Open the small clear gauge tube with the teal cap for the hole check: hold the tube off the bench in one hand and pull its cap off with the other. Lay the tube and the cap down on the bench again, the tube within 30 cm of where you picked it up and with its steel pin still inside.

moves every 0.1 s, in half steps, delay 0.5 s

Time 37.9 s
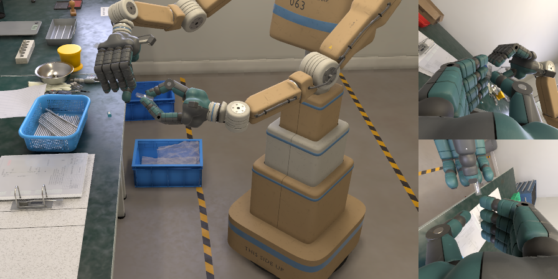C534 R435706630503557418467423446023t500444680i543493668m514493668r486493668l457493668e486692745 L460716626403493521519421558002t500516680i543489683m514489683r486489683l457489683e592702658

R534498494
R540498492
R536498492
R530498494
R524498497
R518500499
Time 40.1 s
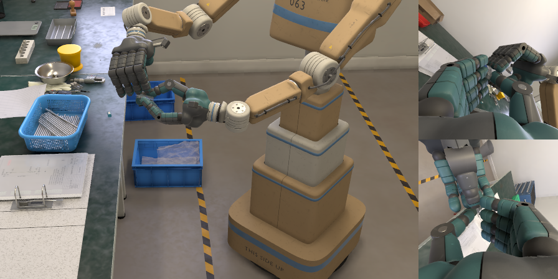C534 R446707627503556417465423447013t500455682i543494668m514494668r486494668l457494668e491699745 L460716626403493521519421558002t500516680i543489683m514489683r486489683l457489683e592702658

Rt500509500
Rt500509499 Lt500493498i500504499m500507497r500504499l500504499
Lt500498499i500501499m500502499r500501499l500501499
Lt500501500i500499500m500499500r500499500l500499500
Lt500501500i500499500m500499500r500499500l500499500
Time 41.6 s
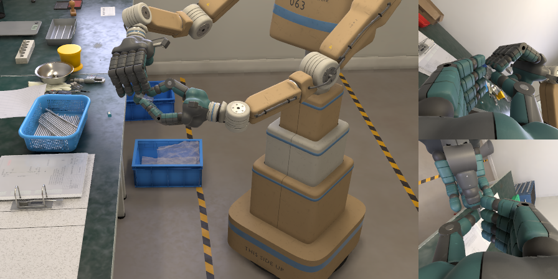C534 R446707627503556417465423447000t500469683i543495668m514495668r486495668l457495668e491699745 L460716626403493521519421558019t500524680i543479684m514479684r486479684l457479684e592702658

L510494503t500492501
L518494501
R502494502 L528496498t500494500
R494494502 L540498496
R482494507 L548498495
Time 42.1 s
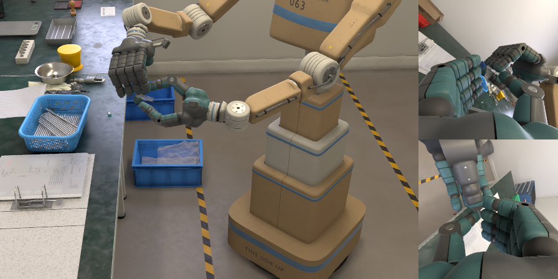C534 R446707627503556417465423447000t500469683i543495668m514495668r486495668l457495668e491699745 L460715626403493521519421558041t500539680i543473684m514473684r486473684l457473684e592702658

R471496516502498504500 L544498495
R464500528505494510500 L534498498
R461516552513484521500 L520496501t500499500
R462530572522476533500
R471536582526474536500
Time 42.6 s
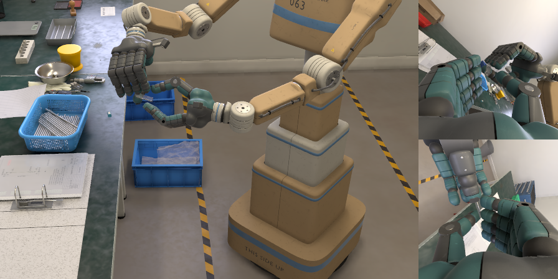C534 R445707627502556417466423447000t500469683i543495668m514495668r486495668l457495668e490697745 L466716625402493521518420558033t500532681i543473684m514473684r486473684l457473684e599708660

R481542583526472534500 L504494502
R489544583528470532500
R491548583528468532500
R493546581528468532500
R493548583528468530500
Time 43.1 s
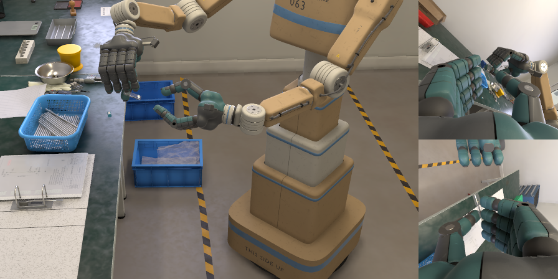C534 R434713640502566425489425434000t500469683i543495668m514495668r486495668l457495668e485694752 L471716624403493521518420558033t500531681i543473684m514473684r486473684l457473684e602711661

R495546582528468528500
R495546584530470528500
R493544585530470528500
R493544585528468526500
R491542585528468526500
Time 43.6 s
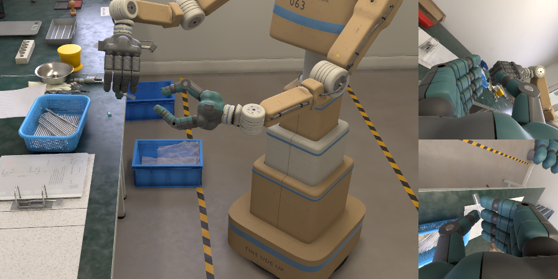C534 R430727663497583444531447421000t500469683i543495668m514495668r486495668l457495668e484697762 L471716624403493521519421558032t500531681i543473684m514473684r486473684l457473684e602711660

R489542587530470526500
R485540587530470526500
R483540585530468526500
R483542583530468524500
R483544583530468524500
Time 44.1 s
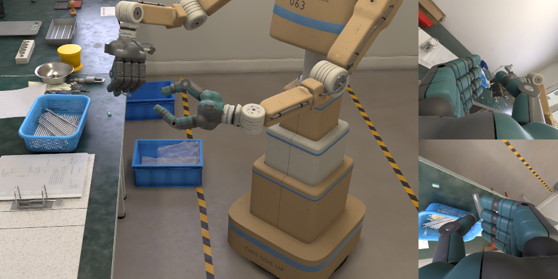C534 R427741687487593465565481426000t500469683i543495668m514495668r486495668l457495668e487702773 L471716624403493521519421558032t500531681i543473684m514473684r486473684l457473684e602711660

R479544581530468524500
R479548581530468524500
R479554577530468526500
R482560571530468524500
R488560561527470522500
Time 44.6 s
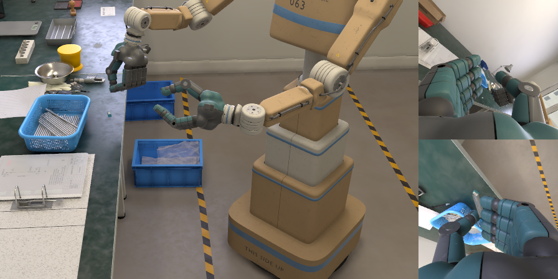C534 R421753711471594484584517449000t500469683i543495668m514495668r486495668l457495668e493708786 L471716624403493521519421558032t500531681i543473684m514473684r486473684l457473684e602711660

R493558551523474519500
R498550532515484511500
R501540512504492506500
R504530502500498502500
R504520500
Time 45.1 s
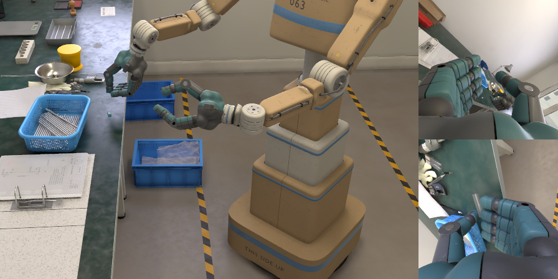C534 R415767730455589497588544482000t500469683i543495668m514495668r486495668l457495668e500713795 L471716624403493521519421558032t500531681i543473684m514473684r486473684l457473684e602711660

R502512500
R504508500
hold
hold
hold
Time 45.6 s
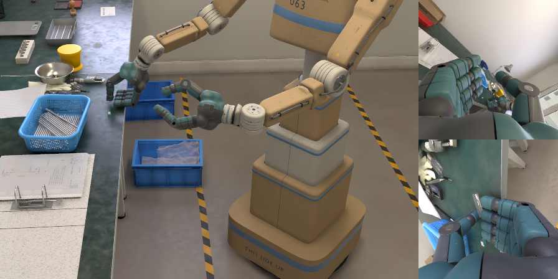C534 R413781738447585500585553500000t500469683i543495668m514495668r486495668l457495668e508718797 L471716624403493521519420558032t500531681i543473684m514473684r486473684l457473684e601711660

Rt500490501
Rt500488501
Rt500486501
Rt500486502r500501501l500501501
Rt500489500
